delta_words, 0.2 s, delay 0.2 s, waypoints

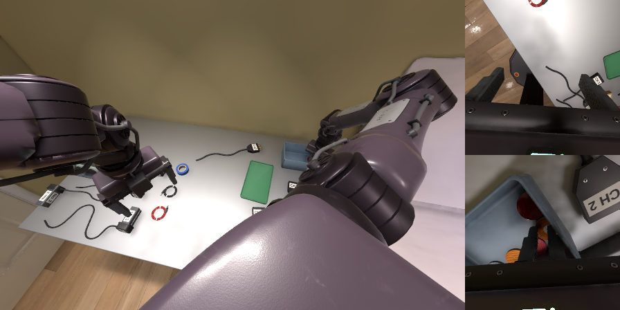R 408 685 502, 0 100 0, 75 0 -66, 14. L -198 372 178, 0 100 0, 72 0 69, 110. Base. Camera 1494, 0 78 63, 100 0 0

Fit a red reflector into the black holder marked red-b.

R down 8 tipaway 0 L right 0 tipaway 0 B500500500
